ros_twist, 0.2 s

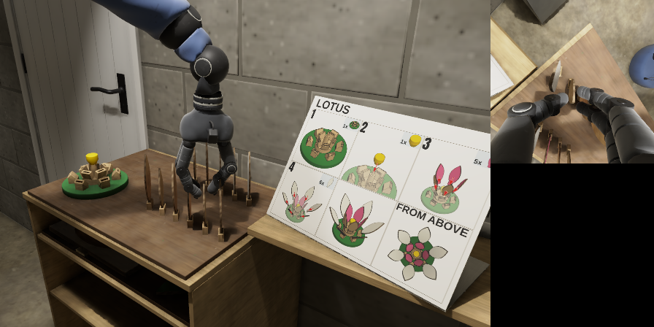R 9 -1103 129, 1 7 -100, 5 100 7, 14, tips 0 -19 176, 15 17 179, -15 18 178. Base. Camera -790 -1012 511, 90 -21 -38, -22 -98 1

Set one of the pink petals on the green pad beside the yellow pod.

twist: {linear: {x: -0.001, y: 0.003, z: -0.052}, angular: {x: 0.00, y: 0.00, z: 0.00}}
gripper: {position: 0.005}
thumb: {thumb_x: 0.000, thumb_y: 0.011, thumb_z: 0.000}
index: {index_x: 0.000, index_y: -0.015, index_z: -0.003}
middle: {middle_x: 0.000, middle_y: -0.010, middle_z: 0.000}
cmd_vel: {linear: {x: 0.000, y: 0.000}, angular: {z: 0.00}}
